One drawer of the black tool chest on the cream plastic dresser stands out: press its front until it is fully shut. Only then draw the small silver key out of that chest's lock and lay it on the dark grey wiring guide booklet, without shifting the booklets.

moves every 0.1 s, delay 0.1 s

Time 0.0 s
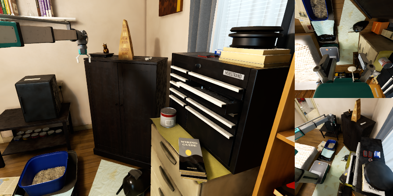C520 R382550571500600500594500533070e377501546

hold
R506500495500501498500
R515500487500501496500
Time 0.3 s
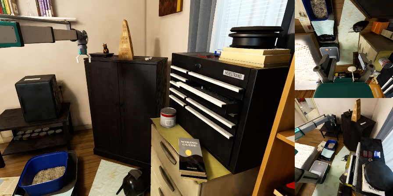C520 R383550570501600500595499533070e377501546

R526499477500502493500
R536498469500503490500
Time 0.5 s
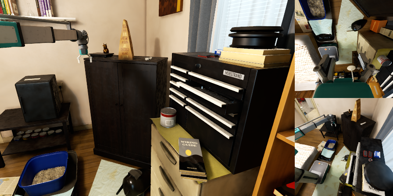C520 R388549565506600499595495531070e380501541

R541497465500504488500
R541497464500504488500
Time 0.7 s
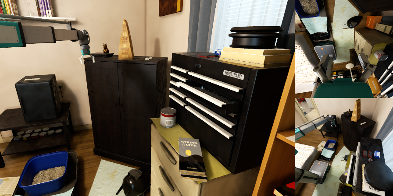C520 R397549558514599499595486529070e384501534

R541496465500504488500
R541495465500504488500
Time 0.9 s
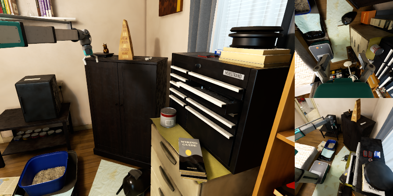C520 R405548550523597499594478526070e388501527

R541494465500504488500
R541493465500504488500
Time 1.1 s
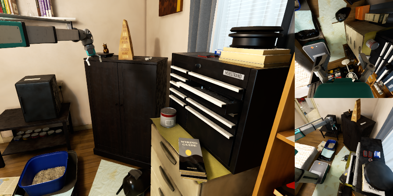C520 R414547543531595498593470523070e392501520

R541492465500504488500
R541492465500504488500
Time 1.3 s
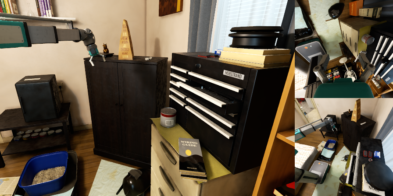C520 R423546535539592497590462520070e396501513

R541491465499504488500
R541490465499504488500
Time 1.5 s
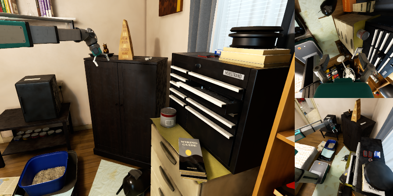C520 R432544527547588495587455518070e400501506

R540489465500504488500
R540489465500504488500
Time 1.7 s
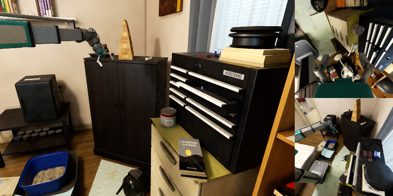C520 R441542520554584494584447515070e405501500

R541488465500504488500
R541487466500504488460
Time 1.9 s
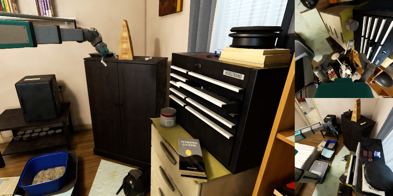C520 R450539512561579492579440513070e409501493

R540487466500504488460
R539486466500504488460
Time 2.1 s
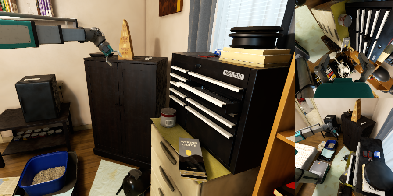C520 R458537504567574490574434511064e414501487

R539485466500504488460
R540485466500504488460
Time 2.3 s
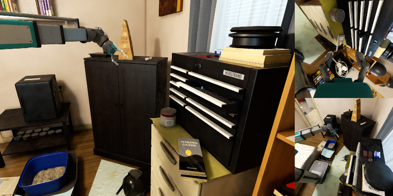C520 R467534497573567488568428509048e418501481

R539485466500504489460
R539484466500504488461
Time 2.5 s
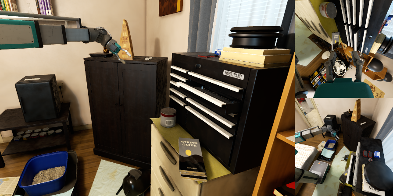C520 R475531489578561486563422507029e424501476

R539483466500504488500
R539483466499504488500
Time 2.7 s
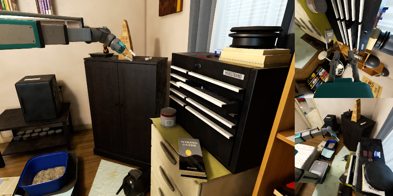C520 R484527482582554484556417505011e429501470

R539483466499504489500
R539483467500504489500
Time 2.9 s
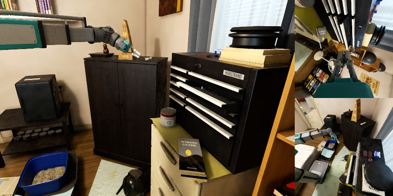C520 R492524474586547481549413504000e434501465

R539482467500504488500
R539482467500504488500
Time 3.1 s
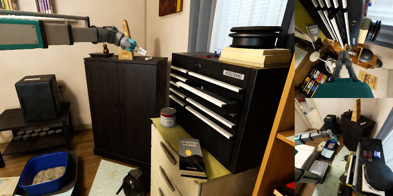C520 R501520467589540478541409503000e440501460

R539482466500504488500
R539482466500503488500
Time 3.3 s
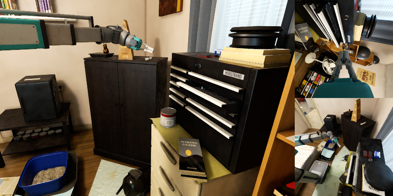C520 R509516460591532476534406502000e447501454

R538482467500503489500
R538482467500504489500
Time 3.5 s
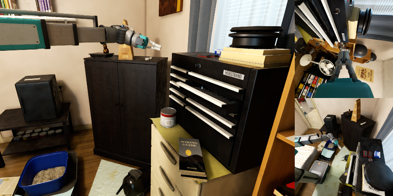C520 R517513452593525474526403501000e453501449

R538481467500504488500
R539481467500504488500
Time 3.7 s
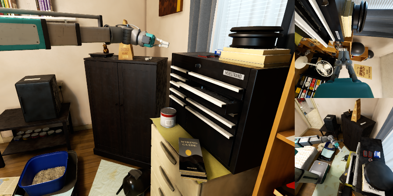C520 R526509445594517471518402500000e460501444

R537482469500504489500
R533484471500503490500
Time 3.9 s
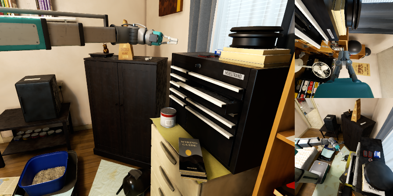C520 R534505438594509468510400500000e467501440

R526487477500503492500
R519489482500502494500
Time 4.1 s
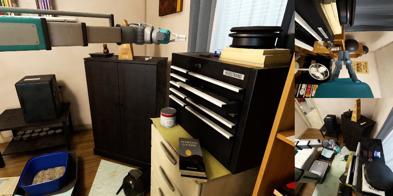C520 R540503432594504466504400500000e473501436

R512493490500501496500
hold
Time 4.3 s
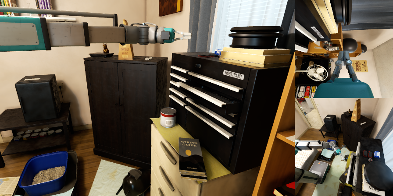C520 R543501430594500466500400500000e476501434

hold
hold
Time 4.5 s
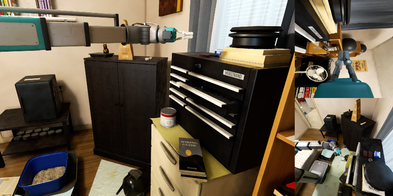C520 R543501430594500465500400500000e476501434

R500499500
R500500500
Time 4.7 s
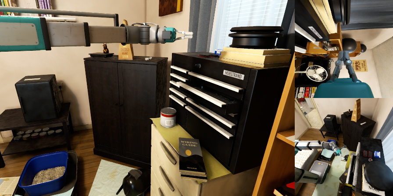C520 R543501430594500465500400500000e476501434

R500502500
R500506500e500507500
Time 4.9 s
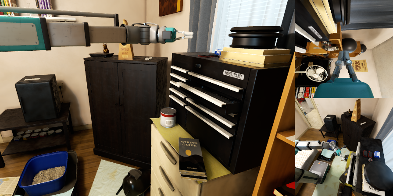C520 R543501430594500465500400500000e476501434

R500511500e500512500
R500516500e500517501
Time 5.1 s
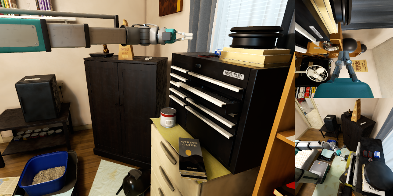C520 R543503430594500465500400500000e476503434

R500520500e500520501
R500523500e500521501
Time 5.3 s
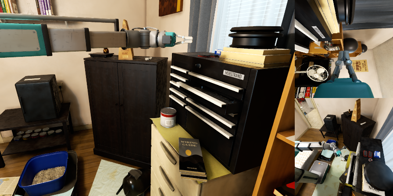C520 R543508430594500465500400500000e476507434

R500527500e500522501
R500528500e500522501
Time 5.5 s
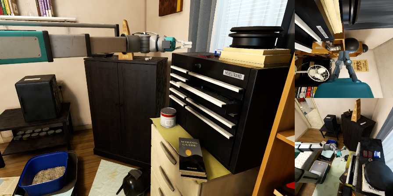C520 R543513430594501465501400500000e476512434

R500526500e500522501
R500525500e500522501
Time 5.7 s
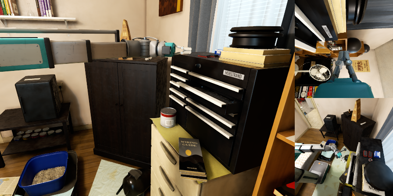C520 R543518430594502465502400499000e476517434

R500525500499500498500e500522501
R500524500e500522501
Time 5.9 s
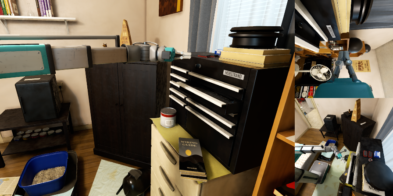C520 R543523430594502465502400499000e476522434

R500526500e500522501
R500526500e500522500
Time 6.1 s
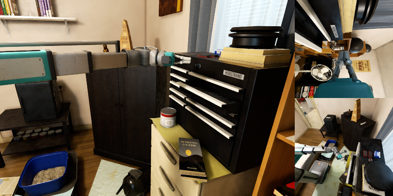C520 R543528430594502465502400500000e476527434

R500526500e500522500
R500525500e500522501
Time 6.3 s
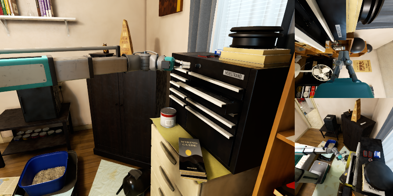C520 R543533430594502465502400499000e476532434

R500525500e500522501
R500525500e500522501
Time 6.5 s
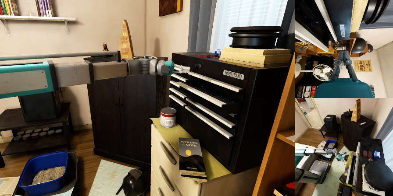C520 R543538430594502465502400500000e476537434

R500525500e500522501
R500525500e500522501
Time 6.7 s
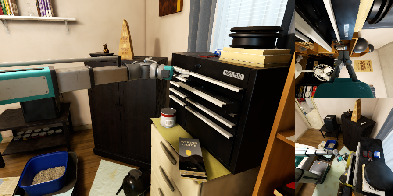C520 R543543430594502465502400500000e476542434

R500526500e500522501
R500525500e500522501
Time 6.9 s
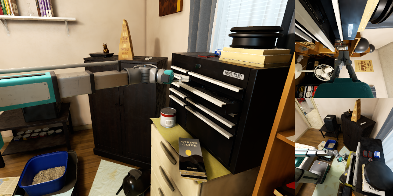C520 R543548430594502465502400500000e476547434

R500524500e500522501
R500525500e500522501
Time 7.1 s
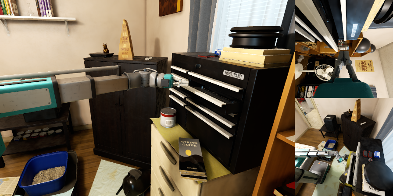C520 R543553430594502465502400500000e476552434

R500525500e500522501
R500525500e500522501
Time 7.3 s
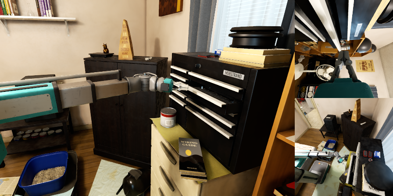C520 R543558430594502465502400500000e476557434

R500525500e500522501
R500523500e500522501
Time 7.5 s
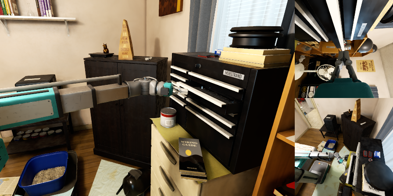C520 R543563430594502465502400500000e476562434

R500519500e500522501
R500514500e500516501
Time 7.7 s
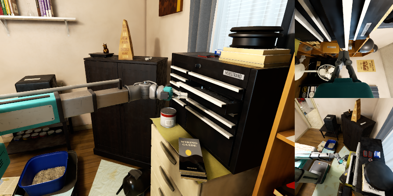C520 R543567430594500465500400500000e476567434

R500508500e500509501
R499503500
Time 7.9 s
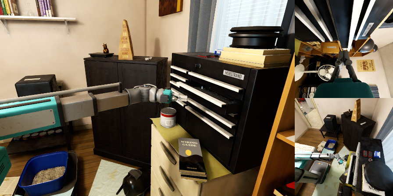C520 R543570430594500465500400500000e476570434

hold
hold
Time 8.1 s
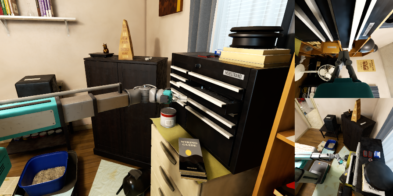C520 R543570430594500465500400500000e476570434

hold
R511501507
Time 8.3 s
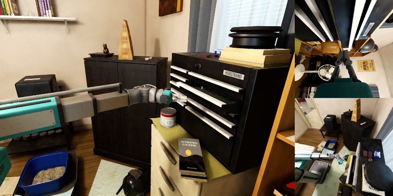C520 R543570430594500465500400500000e476570434

R521501512501501500500
R526501514
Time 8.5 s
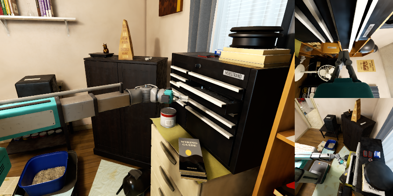C520 R547570432594500465500400500000e480570437

R525500512
R524500510
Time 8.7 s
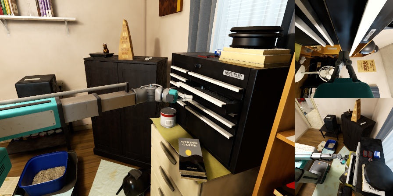C520 R553570435593500464500400499000e486570440

R522500509
R521499508
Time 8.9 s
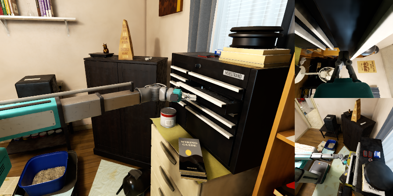C520 R558570437593500464500400499000e491570442

R521499507
R522500508
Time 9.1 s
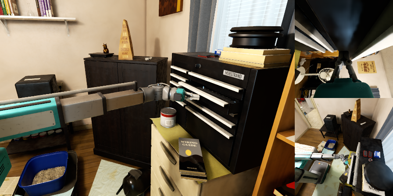C520 R562570438593500464500400499000e495570444

R522500507
R522500508
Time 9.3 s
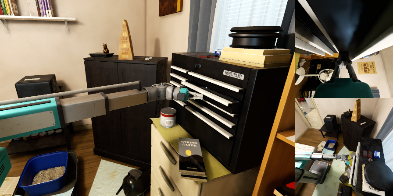C520 R567570440593500464500400499000e499570445

R521500507
R518500506
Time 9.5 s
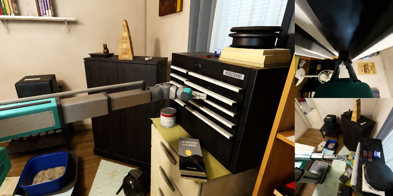C520 R571570442593500464500400499000e504570447

R512500504
R506500502
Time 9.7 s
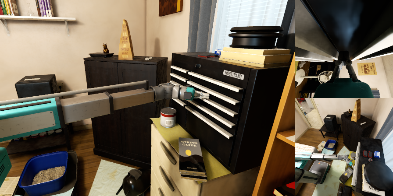C520 R574570443593500464500400499000e506570448

R503500501
hold
